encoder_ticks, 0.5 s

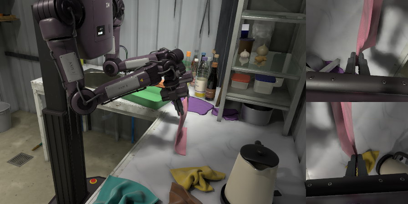R joints 14 7 -43 101 0 -91 -47, 487 1 206, 37 0 -93, 93 1 37, 3. L joints -4 1 1 114 -27 -88 -63, 487 201 205, 37 0 -93, -93 -1 -37, 6. Torso joints 882. Camera 589 -929 676, -22 88 -42, 96 26 5
2213,2125,1559,3199,2052,1011,1508,3,2001,2055,2062,3343,1741,1050,1328,6,882

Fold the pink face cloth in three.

2152,2150,1532,3205,2059,1034,1532,0,1914,2082,2049,3353,1742,1092,1351,8,882
